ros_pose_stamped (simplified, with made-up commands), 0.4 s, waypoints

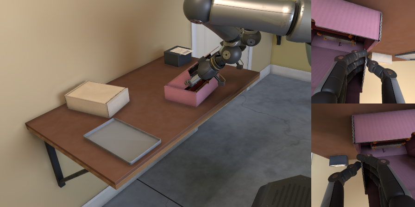R 550 -107 112, 78 1 -62, 2 100 4, 1, tips 0 -13 143, 23 -6 141, 0 6 145, -23 7 147. L 565 101 112, 78 0 -62, -8 99 -9, 0, tips 0 11 143, 23 1 143, 0 -4 145, -23 -6 145. Base. Camera 16 1176 695, 49 -72 -49, -85 -52 -8
right_pose: {position: {x: 0.5499, y: -0.1065, z: 0.1120}, orientation: {x: 0.017, y: 0.901, z: 0.014, w: 0.434}}
right_gripper: {position: 0.0012}
right_thumb: {thumb_x: 0.0000, thumb_y: -0.0132, thumb_z: 0.1433}
right_index: {index_x: 0.0230, index_y: -0.0058, index_z: 0.1410}
right_middle: {middle_x: 0.0000, middle_y: 0.0057, middle_z: 0.1452}
right_ring: {ring_x: -0.0230, ring_y: 0.0065, ring_z: 0.1472}
left_pose: {position: {x: 0.5650, y: 0.1007, z: 0.1116}, orientation: {x: -0.054, y: 0.899, z: -0.025, w: 0.433}}
left_gripper: {position: 0.0000}
left_thumb: {thumb_x: 0.0000, thumb_y: 0.0109, thumb_z: 0.1433}
left_index: {index_x: 0.0230, index_y: 0.0007, index_z: 0.1425}
left_middle: {middle_x: 0.0000, middle_y: -0.0040, middle_z: 0.1446}
left_ring: {ring_x: -0.0230, ring_y: -0.0060, ring_z: 0.1454}
base: {forward: 0.0000, left: 0.0000, turn_left: 0.000}

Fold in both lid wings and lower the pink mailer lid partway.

right_pose: {position: {x: 0.5364, y: -0.1114, z: 0.1214}, orientation: {x: -0.015, y: 0.911, z: -0.006, w: 0.413}}
right_gripper: {position: 0.0160}
right_thumb: {thumb_x: 0.0000, thumb_y: -0.0225, thumb_z: 0.1439}
right_index: {index_x: 0.0230, index_y: 0.0104, index_z: 0.1439}
right_middle: {middle_x: 0.0000, middle_y: 0.0173, middle_z: 0.1453}
right_ring: {ring_x: -0.0230, ring_y: 0.0164, ring_z: 0.1463}
left_pose: {position: {x: 0.5649, y: 0.1023, z: 0.1097}, orientation: {x: -0.057, y: 0.902, z: -0.024, w: 0.428}}
left_thumb: {thumb_x: 0.0000, thumb_y: -0.0106, thumb_z: 0.1313}
left_index: {index_x: 0.0230, index_y: 0.0077, index_z: 0.1388}
left_middle: {middle_x: 0.0000, middle_y: 0.0100, middle_z: 0.1369}
left_ring: {ring_x: -0.0230, ring_y: 0.0067, ring_z: 0.1404}
base: {forward: -0.0001, left: 0.0001, turn_left: 0.000}
